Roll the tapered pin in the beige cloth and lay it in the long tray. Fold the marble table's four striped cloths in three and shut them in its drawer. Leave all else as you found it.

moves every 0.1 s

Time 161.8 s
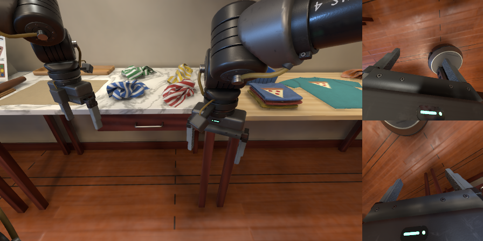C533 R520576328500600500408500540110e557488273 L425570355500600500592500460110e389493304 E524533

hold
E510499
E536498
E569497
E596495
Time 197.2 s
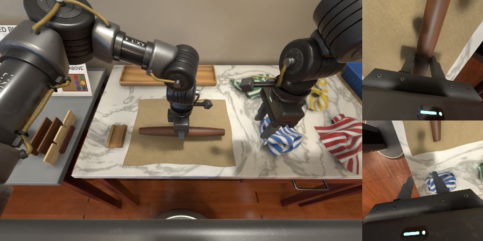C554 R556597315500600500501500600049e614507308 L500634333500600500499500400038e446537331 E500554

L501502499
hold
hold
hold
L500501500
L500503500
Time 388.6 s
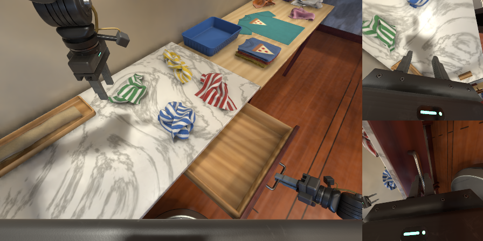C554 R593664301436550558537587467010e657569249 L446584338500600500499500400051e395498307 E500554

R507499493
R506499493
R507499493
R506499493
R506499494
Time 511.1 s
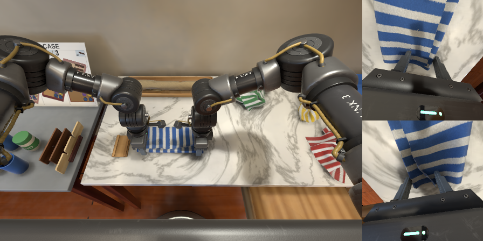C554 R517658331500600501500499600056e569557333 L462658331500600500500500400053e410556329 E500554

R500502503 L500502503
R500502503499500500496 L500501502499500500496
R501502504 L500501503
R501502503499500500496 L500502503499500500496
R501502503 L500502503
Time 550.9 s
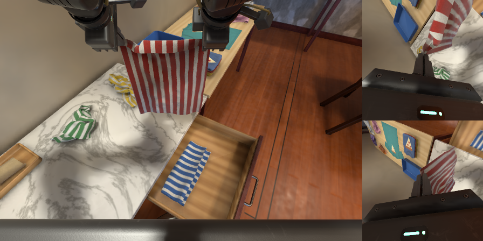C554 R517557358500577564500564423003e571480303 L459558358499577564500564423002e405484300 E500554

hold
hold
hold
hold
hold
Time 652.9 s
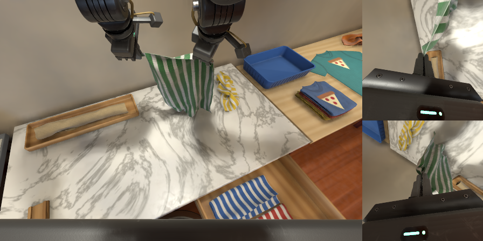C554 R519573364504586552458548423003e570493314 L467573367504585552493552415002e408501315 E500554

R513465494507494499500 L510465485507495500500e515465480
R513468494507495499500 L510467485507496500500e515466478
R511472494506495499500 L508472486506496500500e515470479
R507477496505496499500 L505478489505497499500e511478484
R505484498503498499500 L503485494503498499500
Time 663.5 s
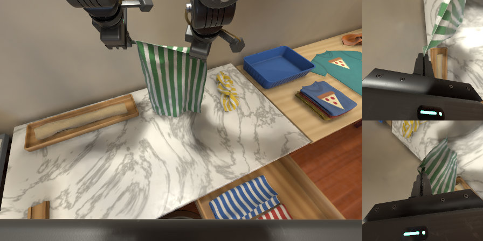C554 R514576370500582557474555421003e567494315 L460567370500582557500557418002e407492308 E500554

R500518484496500500500 L500518483496500500500
R500518482495500500500 L499518482496500500500
R500518481495500500500 L499518481495500500500
R500519481495500500500 L500519481495500500500
R500518481496500500500 L501518481495500500500
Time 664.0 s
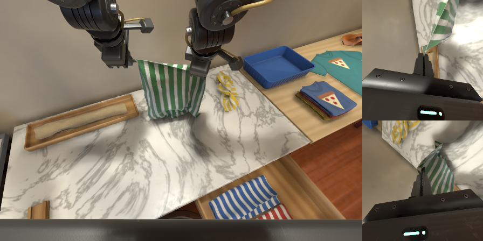C554 R514584362500586551474549417003e567498318 L460576361500586551500551414002e406495310 E500554

R500518481496500500500 L500518481495500500500
R500518481495500500500 L500518481495500500500e501503503
R500518481495500500500 L500518481495500500500
R500519480495500500500 L500518481495500500500
R500518481495500500500e496506503 L500518481496500500500
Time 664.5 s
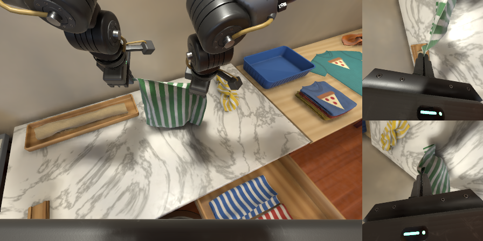C554 R514595350500590543474541413003e566502320 L460587350500591542500542409002e406497312 E500554

R500518481495500500500 L500518481496500500500
R500518481495500500500 L500518480495500500500
R500518481495500500500 L500518480495500500500
R500518481496500500500 L500518481495500500500
R500518481496500500500 L500518481495500500500
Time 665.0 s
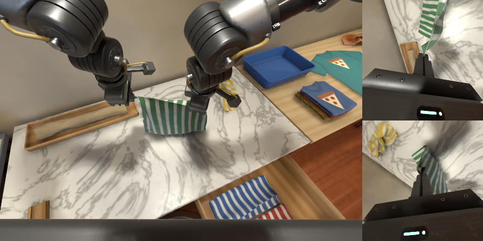C554 R514605340500593536474534410003e564506323 L460596340500594535500535406002e407501315 E500554

R500518481495500500500 L500518481495500500500
R500518481495499500500 L500518480495500500500
R500518481495500500500 L500518480494500500500e505507506
R500518481494500500500 L500518481494500500500
R500518481494500500500 L500519481494500500500
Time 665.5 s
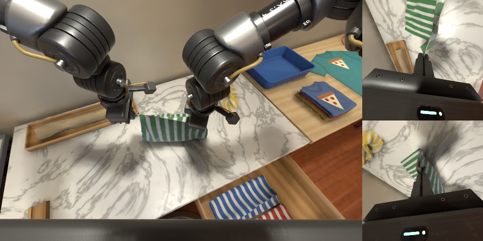C554 R514615331500596526474526407003e562513326 L460607330500597526500526403002e409506318 E500554

R500517482494500500500 L500518481494500500500
R500517482494500500500e495511503 L500518481494500500500
R501517482494500500500 L500518481494500500500
R500518481495500500500 L500518480494500500500
R500517481495500500500 L500518480494500500500
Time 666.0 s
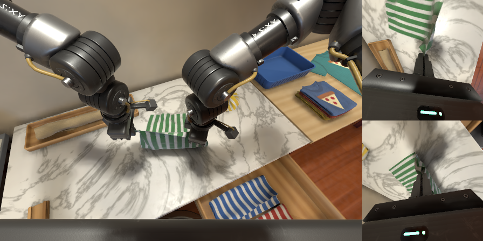C554 R514624321500599517474517405003e560520328 L460616320500599516500516401002e411513322 E500554

R500517481494500500500 L500518480494500500500
R500517482494500500500 L500518481495500500500
R500518482494500500500 L500518481495500500500
R500517482495500500500 L500518480494500500500
R500517482495500500500 L500517481494500500500
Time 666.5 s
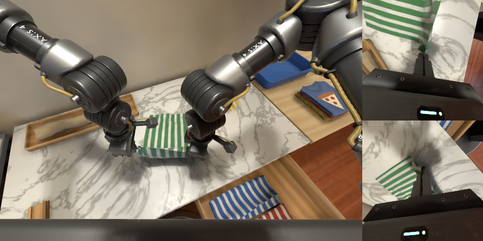C554 R514633312501600507474507404003e558529330 L460625310500600506500506400002e413522326 E500554

R500517482494500500500 L499517482494500500500e505515505
R500515484495500500500 L500516484495500500500
R500511488496500500500 L501512487496500500500
R500506493 L500506492
hold
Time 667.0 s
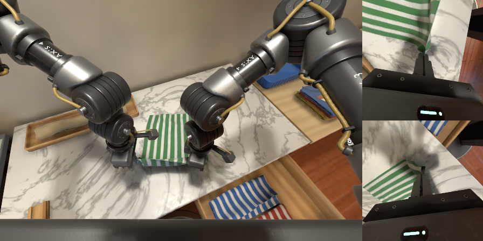C554 R514639305501600500474500403003e557536332 L460632304500600499500499400002e415529328 E500554

R500500499
L500500500
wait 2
R501500500
L501500500
hold
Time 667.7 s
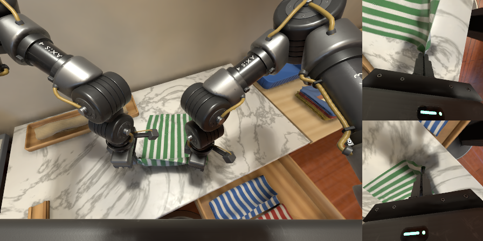C554 R514639305501600500474500403003e557536332 L460632304500600500500500400002e415529328 E500554

hold
hold
R500504497499500500500 L499505497499500500500
R500508494498500501500 L499511494498500500500
R500512491497500501500 L500516492497499500500
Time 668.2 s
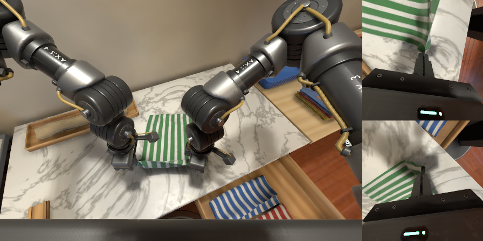C554 R514641304500600498474498404003e557538332 L460635302500600498500498400002e416532329 E500554

R499514490496500500500 L500517491496499500500
R499516490495499500500 L500518490496500500500
R499514490496500500514e499512501 L499518491497500499515
R500510493497500500500 L499513493498500499500
R500505496499500500527 L500506496498500500528
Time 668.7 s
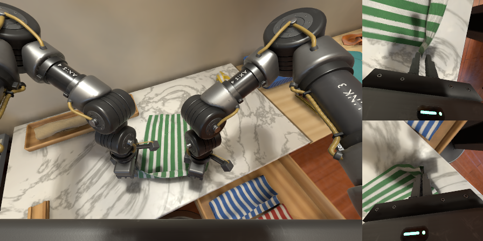C554 R514648299500600492474492404003e557545332 L460643298500600492500492400015e415541330 E500554

hold
hold
L500500500
hold
hold
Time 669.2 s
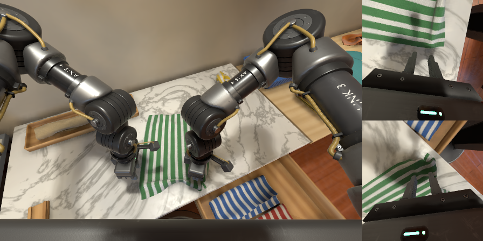C554 R514648299500600492474492404030e557546332 L460643298500600491500491400030e415542330 E500554

hold
hold
R500494502500499501503 L500496502501500500504
R500488504500498501510 L500492504501500500511
R501480507501498500500 L500487507501500500500
R501476510502498500508 L501485509502500500505
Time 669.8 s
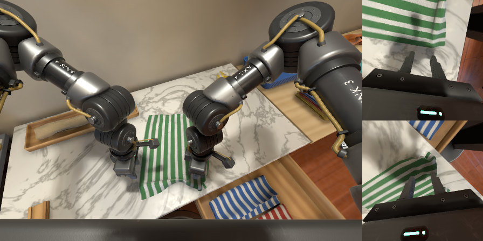C554 R514643301499600492476492403040e558541332 L460640299500600492500492400041e414539329 E500554

R502476514502497500500 L501485514
R503480518501496500500 L501487518502501500500
R503487526501496500500 L502491525
R503493533501496500500 L503495532501500500500e494490497
R504498537501495500500 L503498536501500500500
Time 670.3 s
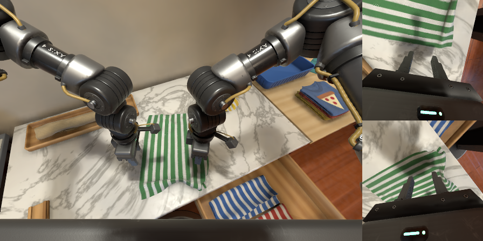C554 R515635311500600495482495402046e565533332 L461635309500600495500495400046e411532328 E500554

R504500538502495500500e509495499 L503500537502500500500
R505500539502495500500e508495499 L503500537
R504500537502495500500e505496499 L503500536
R504500538501496500500 L504499537502500500500
R504500538501496500500 L504500537
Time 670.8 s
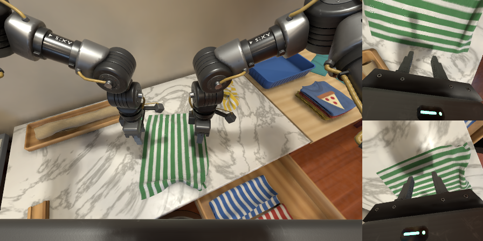C554 R517634330500600497491497400046e568531331 L462634328500600497500497400046e411531328 E500554

R504500539502495501500 L504500538502500500500
R504501537502495501500 L503501537e511501503
R504504536502496500500 L503503535502500500500e512501503
R503507534502496500500 L503506532
R503512530 L502512528501501500500
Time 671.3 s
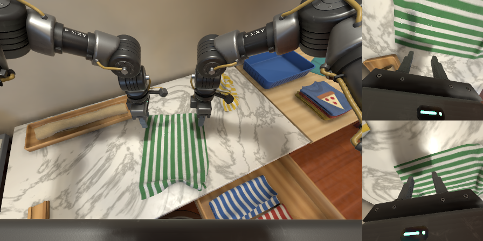C554 R519636352499600499500499400046e567533332 L464636349500600500499500400046e416533329 E500554

R503515528501498500500 L501516527
R503519525 L501519525501502500500
R503521524500499500500 L501520523501502500500
R503521523500499500500e490524502 L502520522501502500500
R503519522501499500500e491524501 L501519520500502500500
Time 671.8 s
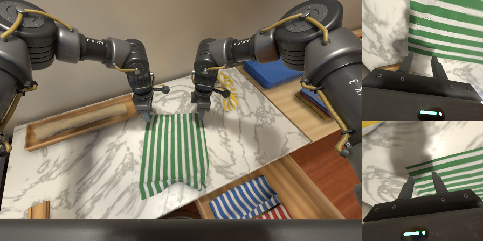C554 R521646365500600499502499400046e562543333 L465645362500600500496500400046e423541331 E500554

R502516517501499500500e492519500 L501516516e510519503
R501511512e493514500 L500511512501501500500e504516502
R501505506 L500506506e501510501
hold
R500500499
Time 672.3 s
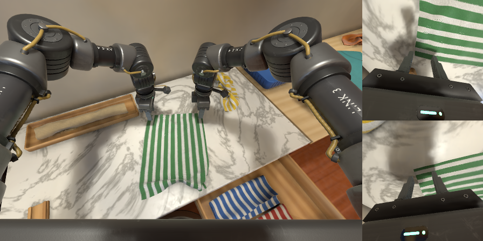C554 R521651371500600500503500400046e559549332 L465651367500600500494500400046e427548332 E500554

hold
R500500500
hold
R500502500 L499502499
R500506500500499500500 L499506499
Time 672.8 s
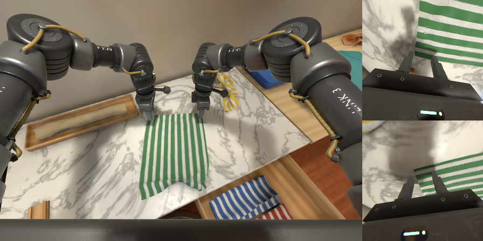C554 R521651371500600500503500400046e559550333 L465651367500600500495500400046e426548332 E500554

R500509499 L499510499
R500511499500499500500 L499512499
R500512500e499513500 L498512498
R500511500500499500500e500514499 L498511498
R500508499 L498508499
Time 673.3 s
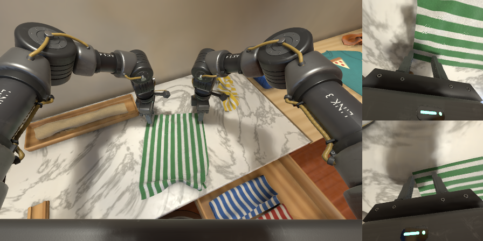C554 R521656371500600500505500400046e558555332 L464656367500600500495500400046e426552332 E500554

hold
hold
hold
R500501500 L500501500
R500503500 L500503500
R500504500 L500504500
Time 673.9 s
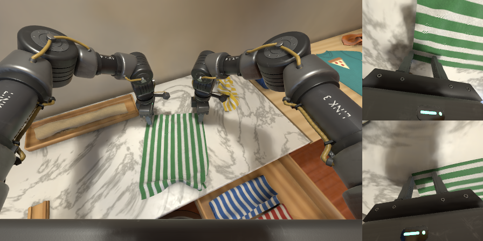C554 R521658371500600500505500400046e558556332 L464658367500600500495500400046e426553332 E500554

R500505500 L500504500
R500504500 L500504500
R500504500 L500504500
L500503500
R500503500
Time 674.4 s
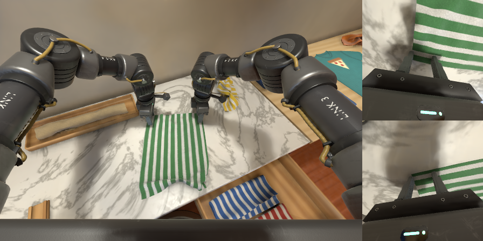C554 R521659371500600500505500400046e557557333 L464659367500600501494501400046e427554333 E500554

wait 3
L500502500
R500502500
hold
hold
R500502499500500500497 L500502500500499500497
R500503499 L500502499
R500503498500500500493 L500502498500500500493
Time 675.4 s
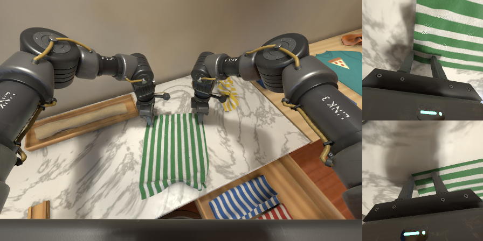C554 R521659371500600500505500400043e558557332 L464659367500600500495500400043e427554332 E500554

R501502498
R501502498500500500496 L500503498500500500497
R500503497
R500503497500500500497 L499502497499500500496
R500502497 L499502497
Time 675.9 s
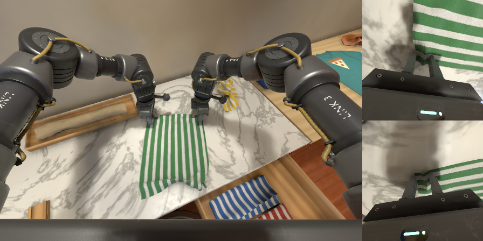C554 R521659370500600500505500400032e559557333 L464659366500600500495500400031e426554332 E500554

R500502498499500500496 L500502498500500500497
R501503498 L500503498
R501503497500500500496 L500502497500500500496
L500502497
R501503498500500500497 L500502498500500500496
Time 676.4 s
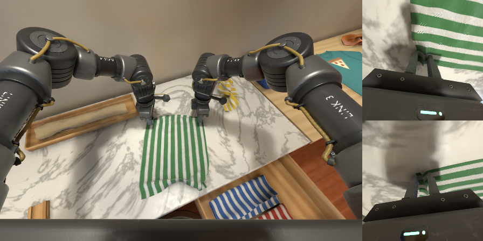C554 R521659369500600500505500400024e560557333 L464659365500600500495500400024e425554332 E500554

R501503497 L500503498
R501503497500500500496 L500503498500500500497
R501503497 L499502497
R500503498499500500496 L499502497499500500496
R500503497 L499503497
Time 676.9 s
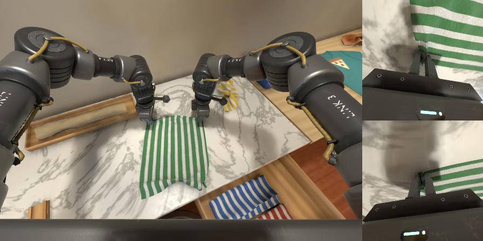C554 R521659368499600500505500400013e561556333 L464659363500600500495500400013e424554332 E500554

R500503496500500499494 L500503497500500500493
R501503494500500500494 L499502495500500500493
R501503496500500500495 L499502496500500500495
hold
L500503499
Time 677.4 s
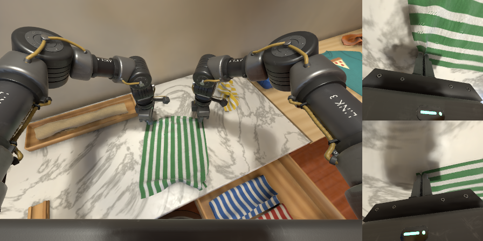C554 R522659366500600500505500400002e562556333 L464659362500600501495501400003e423554332 E500554

hold
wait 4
R500496497499501500500 L500496498499499500500
R500489495499502500500 L499489496499498500500
R501481495500503500500 L499481495499497500500
R501476493500503500500 L499476494500497499500
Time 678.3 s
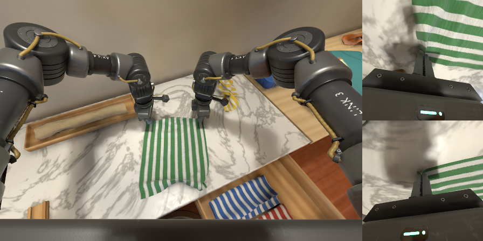C554 R522655364500600500503500400002e564553332 L464655360500600500497500400003e422551331 E500554

R500474492500502500500 L500474494500497499500
R501475492500502499500 L499475493500498500500
R500475492501502500500 L500475492501499500500
R500474490503501500500 L499474491503500500500
R500474488503500500500 L500473491503500500500e490477496
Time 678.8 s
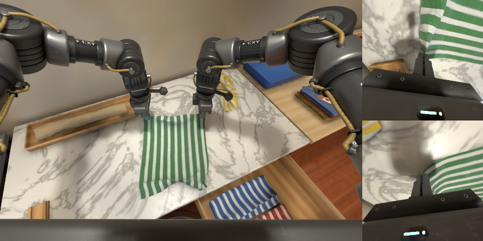C554 R522641360500600502500502400002e570543332 L463641356501600502500502400003e416541330 E500554

R501473488503500500500e510476497 L500473490503500500500
R501473489503500500500e508478497 L500474490503500500500
R501474489503500500500e507480497 L500475490503500500500
R500475489503500500500 L500474491503499500500
R500474489503500500500 L500474491503500500500
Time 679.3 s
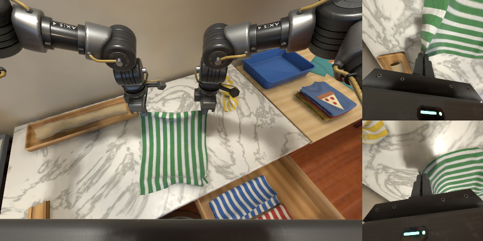C554 R522628354500600509500509400002e575533331 L463628352501600509500509400003e411531327 E500554

R500474489504500500500 L500474490503500500500
R500474488504500499500 L500474490503500500500
R501473489503500499500 L499473491503500501500
R501473491503500500500e503478493 L500473492503500500500
R500473494504500500500e501473491 L500473495504500500500
